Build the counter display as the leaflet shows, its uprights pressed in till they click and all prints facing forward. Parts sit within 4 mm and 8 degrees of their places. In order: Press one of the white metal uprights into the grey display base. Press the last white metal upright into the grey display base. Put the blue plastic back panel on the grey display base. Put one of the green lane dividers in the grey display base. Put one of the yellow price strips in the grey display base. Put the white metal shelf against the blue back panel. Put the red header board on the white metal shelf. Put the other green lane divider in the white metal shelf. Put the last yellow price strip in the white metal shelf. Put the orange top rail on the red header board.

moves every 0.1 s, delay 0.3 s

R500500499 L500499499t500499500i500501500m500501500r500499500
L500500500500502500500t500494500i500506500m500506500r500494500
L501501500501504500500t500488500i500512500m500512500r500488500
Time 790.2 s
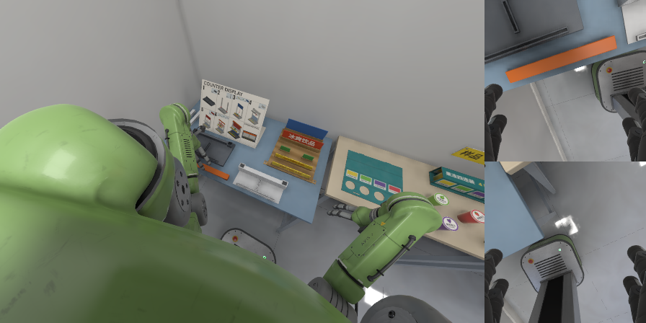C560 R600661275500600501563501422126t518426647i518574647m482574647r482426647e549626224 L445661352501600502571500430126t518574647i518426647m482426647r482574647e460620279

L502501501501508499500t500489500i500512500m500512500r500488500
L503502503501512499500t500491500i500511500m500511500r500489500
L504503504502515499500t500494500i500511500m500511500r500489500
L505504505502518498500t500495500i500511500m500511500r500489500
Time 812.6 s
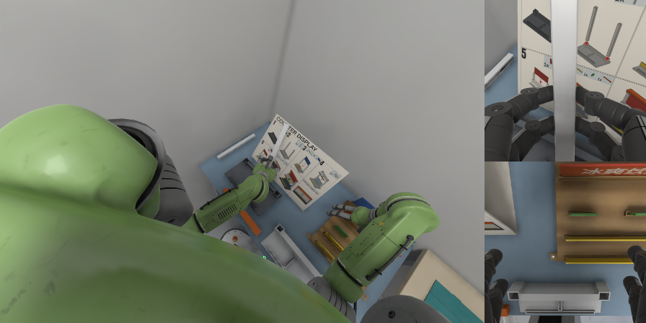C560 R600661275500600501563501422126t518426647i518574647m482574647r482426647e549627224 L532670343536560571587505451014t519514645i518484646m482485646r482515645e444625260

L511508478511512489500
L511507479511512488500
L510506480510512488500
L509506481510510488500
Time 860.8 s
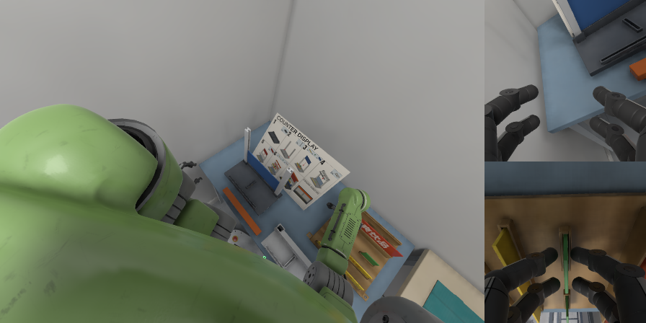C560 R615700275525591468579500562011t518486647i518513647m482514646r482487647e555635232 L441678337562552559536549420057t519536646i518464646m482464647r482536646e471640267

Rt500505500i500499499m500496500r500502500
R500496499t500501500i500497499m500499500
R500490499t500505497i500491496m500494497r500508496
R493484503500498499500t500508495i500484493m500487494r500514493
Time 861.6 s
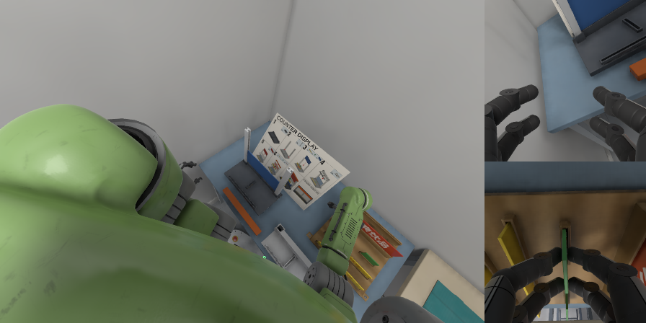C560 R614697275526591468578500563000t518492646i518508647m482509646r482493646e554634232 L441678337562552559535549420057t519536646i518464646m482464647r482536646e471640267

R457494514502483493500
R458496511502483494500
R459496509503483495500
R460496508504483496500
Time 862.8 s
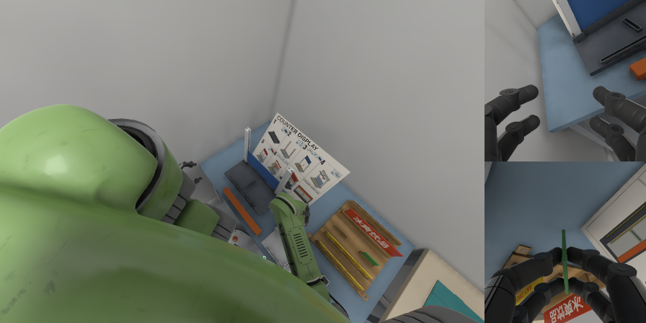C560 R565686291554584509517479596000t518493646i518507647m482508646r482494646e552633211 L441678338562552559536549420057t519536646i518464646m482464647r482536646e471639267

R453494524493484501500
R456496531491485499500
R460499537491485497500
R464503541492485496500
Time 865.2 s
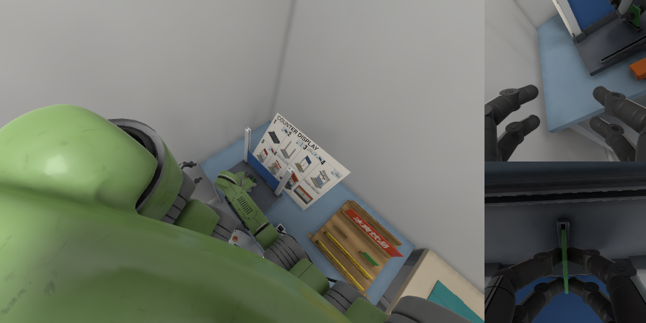C560 R511695333542583536438497578000t518492646i518507647m482508646r482493646e530631249 L442678337562552559536549420057t519536646i518464646m482464647r482536646e472639267

R498500497
R498500497r500509496
R499500497499500502500
R500500499498500504500m500491496
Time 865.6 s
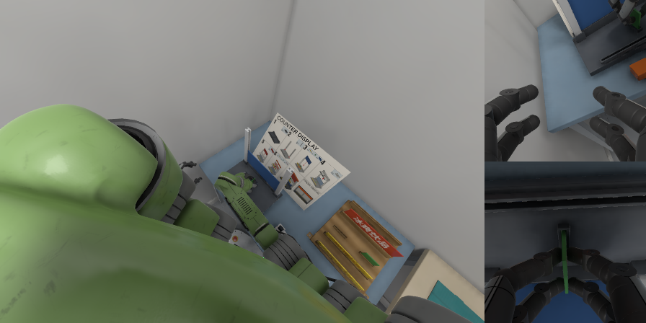C560 R511696333542583536438497578000t518492646i518508647m482509646r482493646e530632249 L442678337562552559536549420057t519536646i518464646m482464647r482536646e472639266

R502502500496500506500
R503503501494500507500
R503503501494500508500
R502502501495500507500
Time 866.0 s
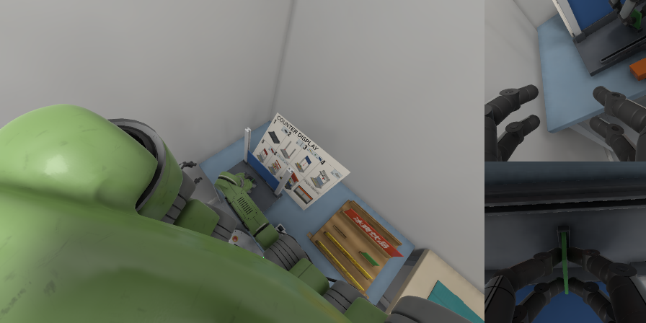C560 R510697333540585535438497579000t518492646i518508647m482509646r482493646e530632249 L442678337562552559536549420057t519536646i518464646m482464647r482536646e472639266

R502502500497500505500
hold
R501500499
hold
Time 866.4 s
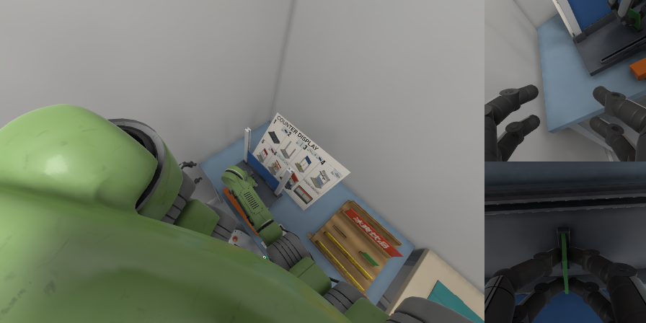C560 R511698333531591528439497579000t518492646i518507647m482509646r482493646e532631251 L441678337562552559536549420057t519536646i518464646m482464647r482536646e472639267

hold
Rt500504498i500495498m500495498r500505498
Rt501500500i500499500m500499500r500501500
Rt500499500i500501500m500501500r500499500
Rt500498500i500502500m500502500r500498500
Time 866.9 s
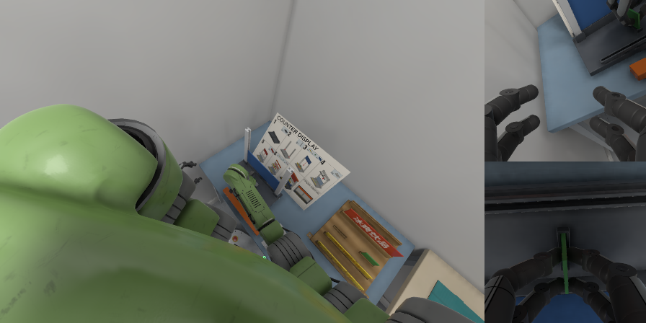C560 R511698334529592527439496579000t518492646i518507647m482509646r482493646e532631251 L442678337562552559536549420057t519536646i518464646m482464647r482536646e472639267

Rt500498500i500502500m500502500r500498500
Rt500497500i500503500m500503500r500497500
Rt500496500i500506500m500505500r500494500
Rt500496500m500503500
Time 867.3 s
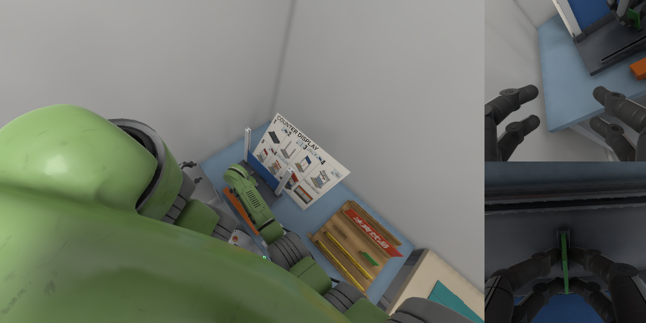C560 R511698334529592527439496579003t518490647i518509647m482511646r482491647e532631251 L442678337562552559536549420057t519536646i518464646m482464647r482536646e472639267

Ri500503500
hold
hold
hold
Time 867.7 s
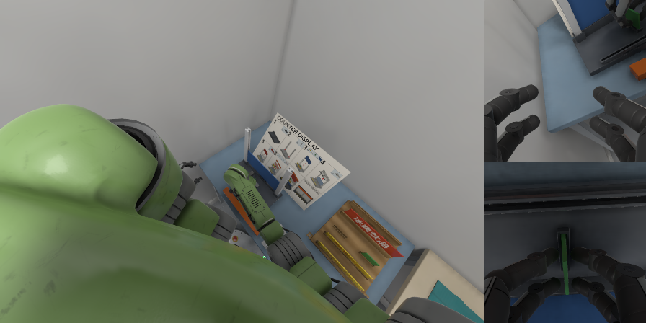C560 R511698334529592527439496579013t519486647i518515647m482515647r482486647e532631251 L442678337562552559536549420057t519536646i518464646m482464647r482536646e472639267

hold
hold
R500500499
hold
R501500499
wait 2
R500493499t500498500i500502499m500503500r500498500
R500485499t500496500i500504499m500504500r500496500
R499478495500501501500m500504500
R499475489499503502500i500503500
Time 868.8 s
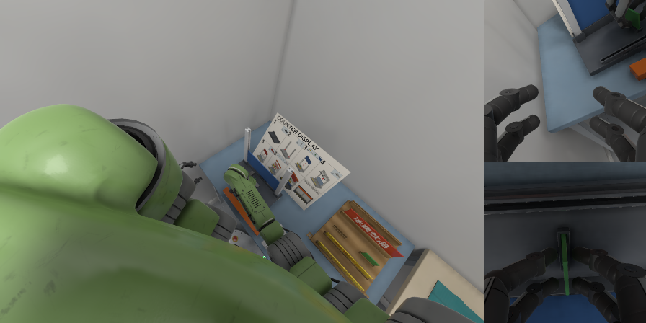C560 R511699334529592527439497579014t519485647i518515647m482515647r482485647e532631251 L442678337562552559536549420057t519536646i518464646m482464647r482536646e472639267

R499478480499507505500
R500484471500512508500
R504488463499515511500
R508490458498515512500e520504469
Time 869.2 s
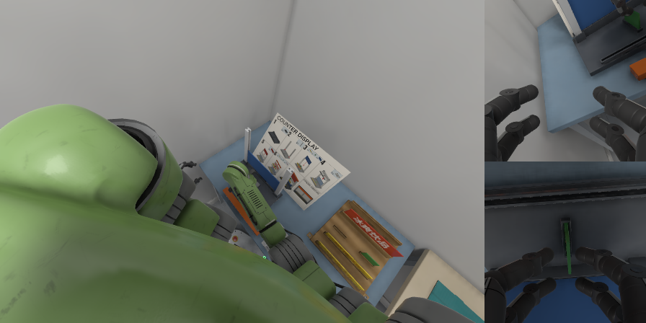C560 R511689331528593526441495581021t519481647i518519646m482519647r482482647e533630249 L442678337562552559536549420057t519536646i518464646m482464647r482536646e472639266

R516492456497513514500e524504464
R525494456495511514500e526502460
R535494460493508514500e523498461 Le499503500
R543495464491505514500e517496464
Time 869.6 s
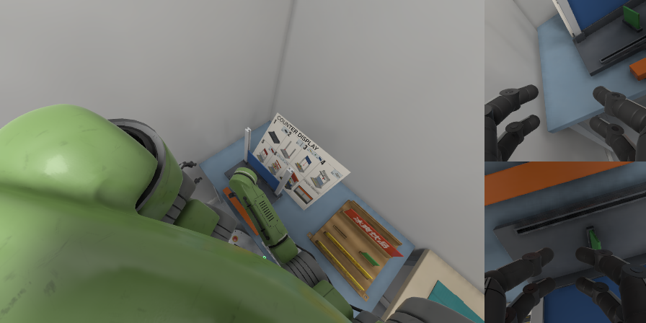C560 R513684315517596520460488591022t519481647i518519646m482519647r482481647e540631238 L442678337562552559536549420057t519536646i518464646m482464647r482536646e472639267

R549496471490501513500e508496473
R553497478489497511500
R555499483488494508500
R556500487488492506500
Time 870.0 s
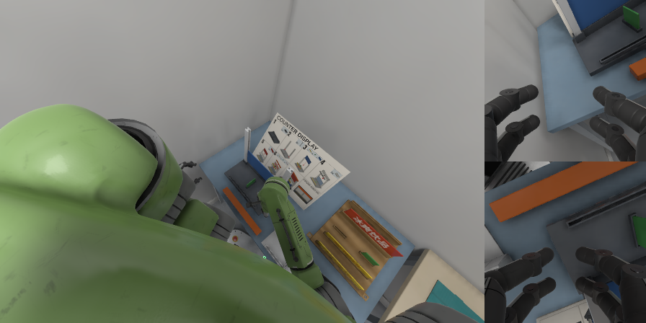C560 R527682299498600509471491595022t519481647i518519646m482519647r482481647e549631222 L441678338562552559535549420057t519536646i518464646m482464647r482536646e471640267

R557500490489491505500
R558500491489490503500
R558501491489490501500
R557501490489490500500e514485529 Le500501500
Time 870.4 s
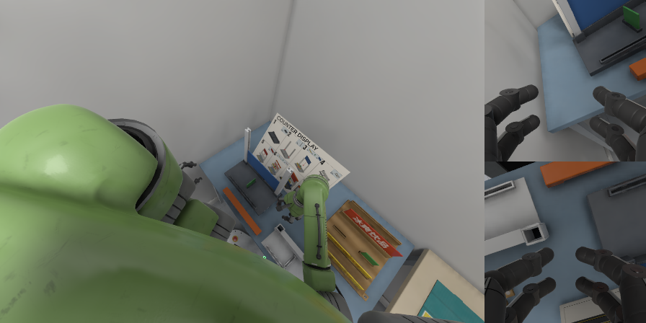C560 R550682292485599492463502593022t519481647i518519646m482519647r482481647e548629220 L441678338562552559536549420057t519536646i518464646m482464647r482536646e472640267

R556502488489493499500e516482527 Le500502500
R556502486490496498500e518484524
R555503484492501498500e519487519 Le500499500
R554503481494506498500e519489514 Le500501500
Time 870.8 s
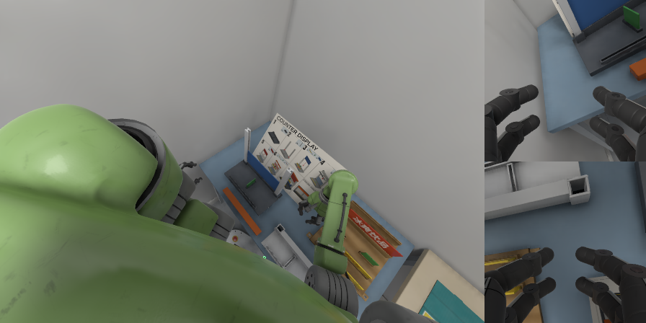C560 R574682288485596475450514586022t519481647i518519646m482519647r482481647e552625231 L441678337562552559536549420057t519536646i518464646m482464647r482536646e471640267

R547504478497512498500e517496506
R541504477499516497500e515501500
R532504478501518498500e511502496
R525503480502519498500e509501494
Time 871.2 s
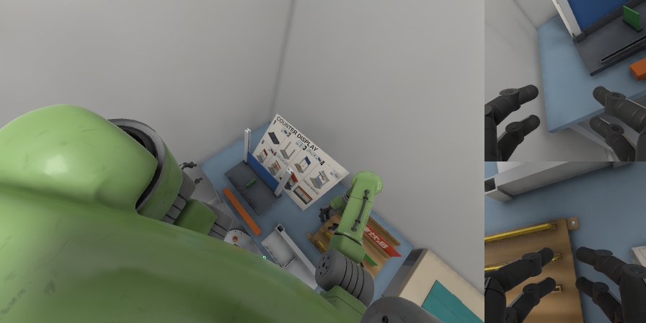C560 R596684281484593466454524586022t519481647i518519646m482519647r482481647e560619239 L441679337562552559536549420057t519536646i518464646m482464647r482536646e471641267

R519503481503519499500
R516503482504519499500
R513503483504519499500
R512502484504518499500
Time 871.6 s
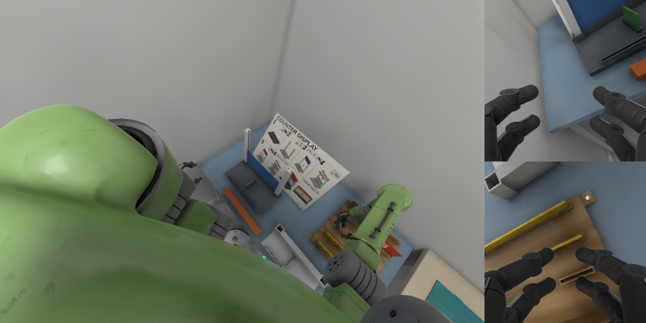C560 R609685272477594473479523595022t519481647i518519646m482519647r482481647e565619239 L441678337562552559535549420057t519536646i518464646m482464647r482536646e471641267

R510502484504518500500
R509503483504519500500
R508503483504519500500
R507503483504518499500
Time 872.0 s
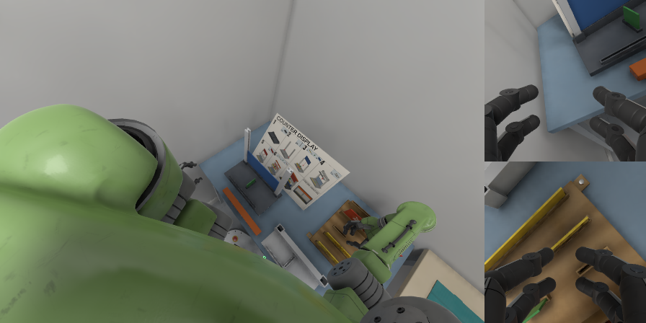C560 R614686266472595486506517598022t519481647i518519646m482519647r482481647e567619235 L441678337562552559535549420057t519536646i518464646m482464647r482536646e471641267

R507503483505518499500
R506504482505518500500
R505504482505518500500
R504504482504518500500
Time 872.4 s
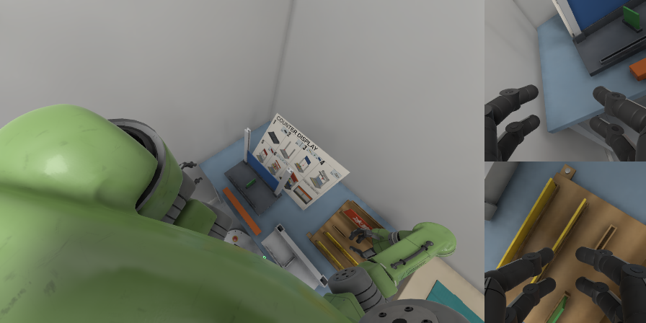C560 R618688260470595500533511594022t519481647i518519646m482519647r482481647e566620231 L441678337562552559535549420057t519536646i518464646m482464647r482536646e471641267

R503504482504518500500
R503505481505518500500
R502506479505518501500
R501509479504517501500
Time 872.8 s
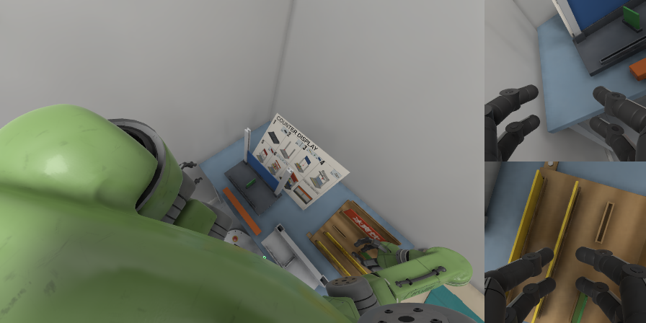C560 R620690253472595514557504582022t519481647i518519646m482519647r482481647e564620227 L441678338562552559535549420057t519536646i518464646m482464647r482536646e471641267

R500516483503512501500
R500523489501507500500
R500523494500503500500
R500518498
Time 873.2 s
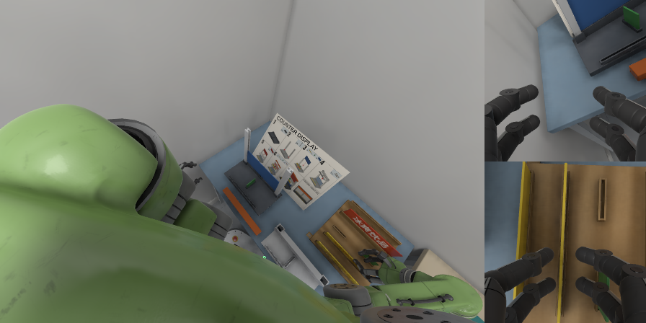C560 R621693245476593528576500565022t519481647i518519646m482519647r482481647e561622224 L441678338562552559536549420057t519536646i518464646m482464647r482536646e471641267

R501509500
hold
R499500500
hold
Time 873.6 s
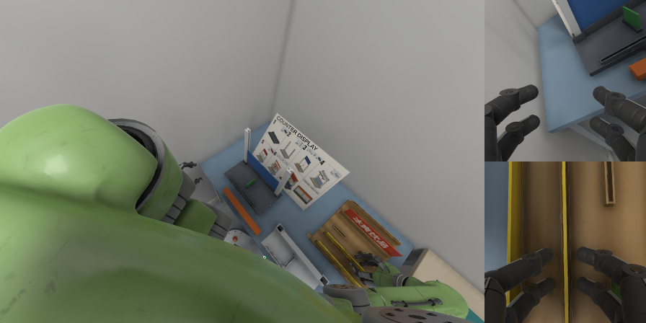C560 R621702243476593529579500562022t519481647i518519646m482519647r482481647e561625223 L441678338562552559535549420057t519536646i518464646m482464647r482536646e471641267

hold
hold
hold
R499499500
hold
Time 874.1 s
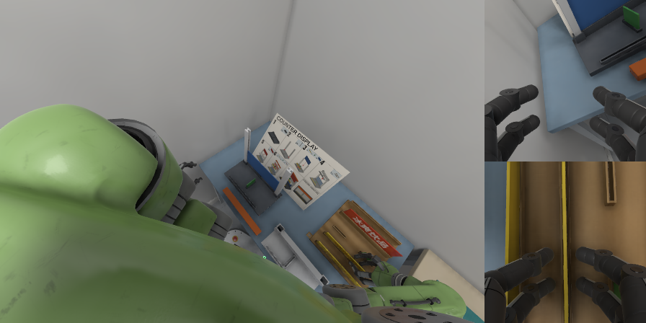C560 R621702243477593529578500562022t519481647i518519646m482519647r482481647e561625223 L441678338562552559535549420057t519536646i518464646m482464647r482536646e471641267

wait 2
Rt500506500i500496500m500495500r500505500
hold
Rt500506500i500496500m500495500r500505500
Rt500506500i500496500m500495500r500506500
Rt500505500i500496500m500495500r500506500
Rt500505500i500496500m500495500r500506500
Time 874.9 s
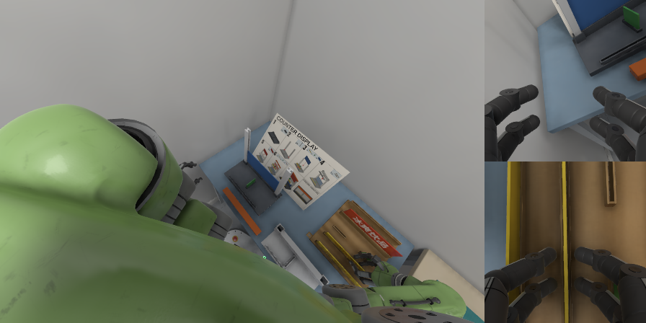C560 R621702243477593529578500562015t519485647i518517646m482516647r482484647e561625223 L441678338562552559535549420057t519536646i518464646m482464647r482536646e471641267

Rt500505500i500496500m500495500r500506500
Rt500504500i500496500m500495500r500505500
Rt500501499i500495500m500500499r500501499
Rt500504498i500494498m500493497r500507497
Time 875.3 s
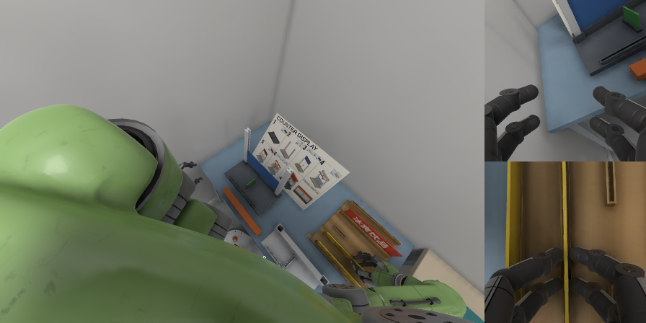C560 R621702243477593529578500562005t519492647i518512646m482511647r482491647e561625223 L441678338562552559535549420057t519536646i518464646m482464647r482536646e471641267

Rt500509495i500489494m500487493r500513493
Rt500513494i500485492m500482492r500518491
R500496500
R500489500
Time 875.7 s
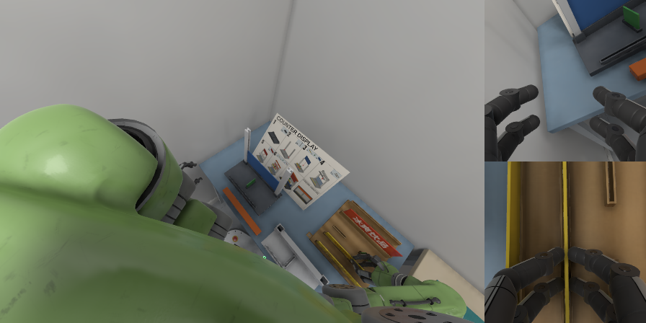C560 R621702243477593529578500562001t519493647i518510647m482510647r482492647e561625223 L441678338562552559536549420057t519536646i518464646m482464647r482536646e471641267

R502480506499499500500m500483492
R505473518498496499500
R506472528495492498500
R504476532492488498500
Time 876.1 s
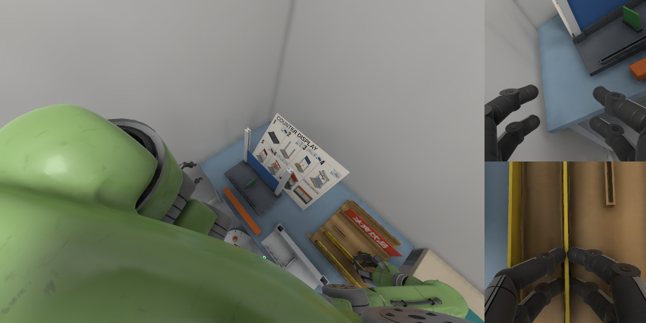C560 R621700243477593529578500562000t519495646i518509646m482509647r482494646e561624223 L441678338562552559535549420057t519536646i518464646m482464647r482536646e471641267

R501480532490486498500
R498484530490485498500e508495513
R495486528490484497500e506497513
R492488526490484497500
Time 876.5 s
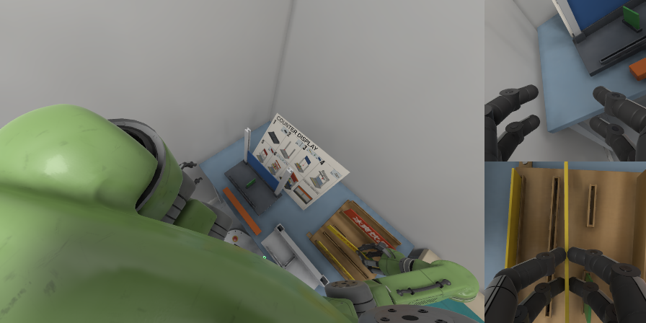C560 R623690253476595520571503570000t519495646i518509646m482508646r482494646e563620226 L441678338562552559536549420057t519536646i518464646m482464647r482536646e471641267

R489488525490484497500
R484490524491484497500
R480491525491484497500
R475492526491484497500
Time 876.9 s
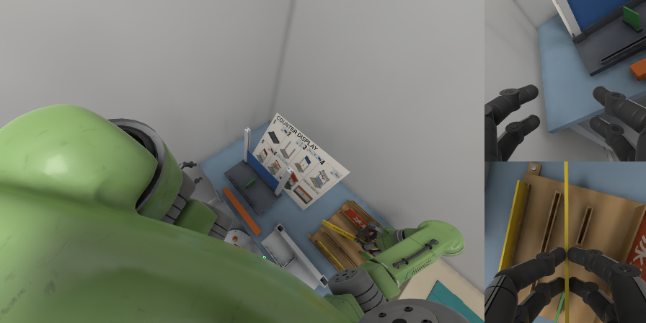C560 R621683264479598499554513583000t519495646i518509646m482508646r482494646e565618231 L441678337562552559535549420057t519536646i518464646m482464647r482536646e471641267

R468492527491485498500
R459494527492486498500
R451496525495490499500
R447499521498494500500
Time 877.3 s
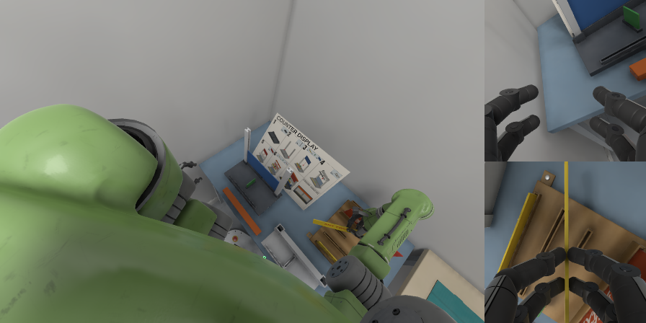C560 R614680275486597481534523591000t519495646i518509646m482508646r482494646e564615237 L441678337562552559535549420057t519536646i518464646m482464647r482536646e471641267

R446501516501499502500e485498494
R445503513503504503500e485504490
R445504510505508504500e486506486 Le499498501
R445505508507511505500e487507482
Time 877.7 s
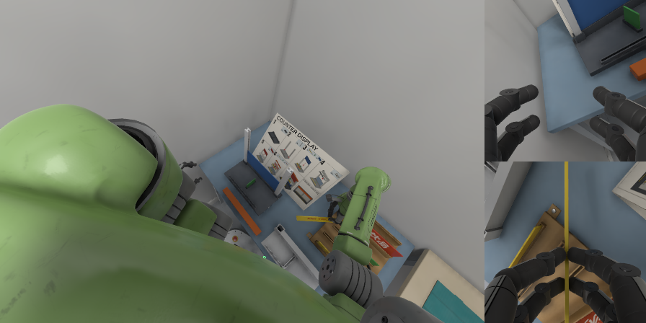C560 R594678285493595470520531593000t519495646i518509646m482508646r482494646e558612238 L441678337562552559536549420057t519536646i518464646m482464647r482536646e471641266

R444506506508513505500e488507479
R444507505508514505500e489506477 L500500499
R445506505508516505500e491505475 Le500500500
R446507505509517505500
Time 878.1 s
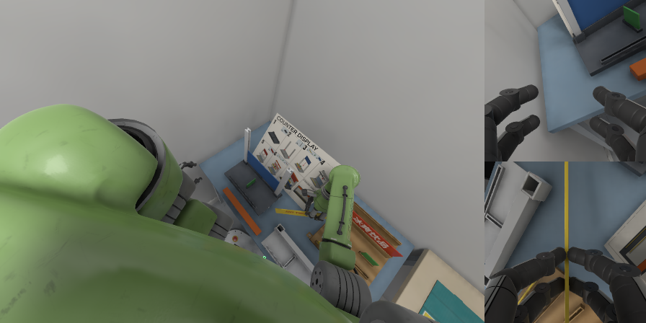C560 R571679291487596477527526593000t519495646i518509646m482508646r482494646e552615233 L441678337562552559535549420057t519536646i518464646m482464647r482536646e471641267

R448508505510518504500
R451508505510518503500
R455507508510518503500
R458507511511517503500
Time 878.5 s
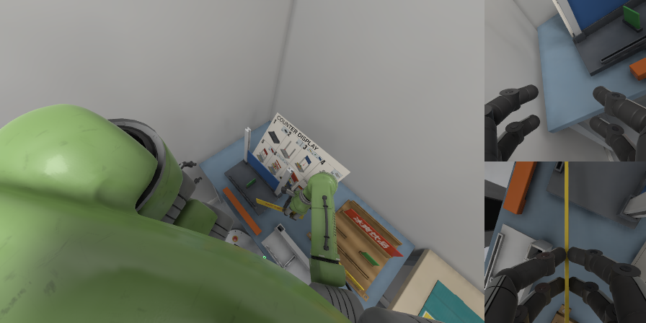C560 R547682294479597492545517588000t519495646i518509646m482508646r482494646e549616223 L441678338562552559535549420057t519536646i518464646m482464647r482536646e471641267

R461509519511517502500
R463511528510516501500
R466512534508512501500
R470513535505508502500
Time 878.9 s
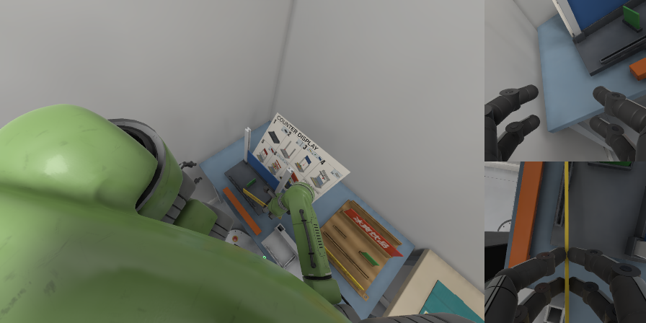C560 R528685298477597511565507576000t519495646i518509646m482508646r482494646e549618215 L441678338562552559536549420057t519536646i518464646m482464647r482536646e472641267

R476512530
R483509520502502501500
R491505511
hold
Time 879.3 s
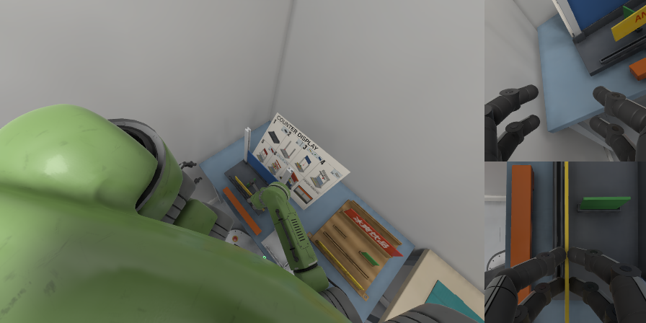C560 R513691311479595524577500564000t519495646i518509646m482508646r482494646e549622223 L441678338562552559536549420057t519536646i518464646m482464647r482536646e471641267

R500499500
hold
hold
hold
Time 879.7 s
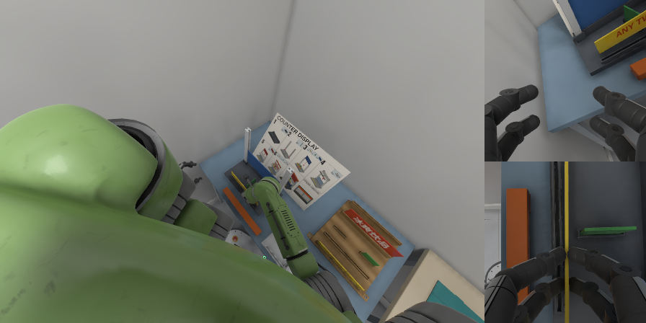C560 R508693316479594526578500562000t519495646i518509646m482508646r482494646e547623228 L441678337562552559536549420057t519536646i518464646m482464647r482536646e472641266

hold
R501500499
hold
hold
